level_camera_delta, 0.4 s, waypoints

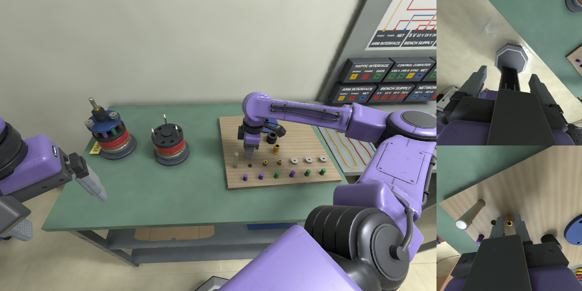R 112 546 448, 0 100 0, 12 0 99, 26. L -239 286 120, 0 100 0, 82 0 57, 94. Base. Head -34 49. Camera 592, 0 75 66, 100 0 0

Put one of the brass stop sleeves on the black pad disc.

R500502500500500500481 L500500500 B500500500
